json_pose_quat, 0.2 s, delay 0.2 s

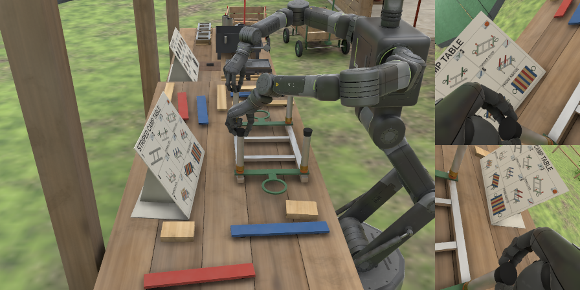R 510 -199 999, 0 0 -100, 68 73 0, 21, tips 14 29 124, 24 64 125, 7 66 125, -10 41 58, -21 41 53. L 519 181 999, 0 -1 -100, -90 44 0, 20, tips 15 -28 124, 25 -63 126, 5 -63 125, -9 -39 59, -21 -39 53. Base. Camera 617 1492 1717, -1 -86 -51, -100 2 -1
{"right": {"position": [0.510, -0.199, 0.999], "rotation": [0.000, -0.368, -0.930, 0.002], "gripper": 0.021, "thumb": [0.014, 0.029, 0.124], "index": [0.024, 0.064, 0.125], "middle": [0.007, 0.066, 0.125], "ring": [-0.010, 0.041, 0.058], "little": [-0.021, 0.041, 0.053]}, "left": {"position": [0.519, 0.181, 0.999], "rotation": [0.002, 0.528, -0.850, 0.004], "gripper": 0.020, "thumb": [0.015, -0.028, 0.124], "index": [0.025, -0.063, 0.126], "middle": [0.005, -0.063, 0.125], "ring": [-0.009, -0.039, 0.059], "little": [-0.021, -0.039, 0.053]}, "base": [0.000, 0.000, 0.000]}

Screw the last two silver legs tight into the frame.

{"right": {"position": [0.512, -0.199, 1.000], "rotation": [0.000, -0.601, -0.799, 0.000], "gripper": 0.006, "thumb": [0.018, 0.058, 0.113], "index": [0.022, 0.051, 0.120], "middle": [0.006, 0.051, 0.118], "ring": [-0.010, 0.041, 0.057], "little": [-0.021, 0.042, 0.051]}, "left": {"position": [0.520, 0.181, 1.000], "rotation": [0.005, 0.286, -0.958, 0.005], "gripper": 0.005, "thumb": [0.017, -0.053, 0.116], "index": [0.022, -0.049, 0.121], "middle": [0.005, -0.053, 0.121], "ring": [-0.010, -0.041, 0.057], "little": [-0.021, -0.040, 0.052]}}
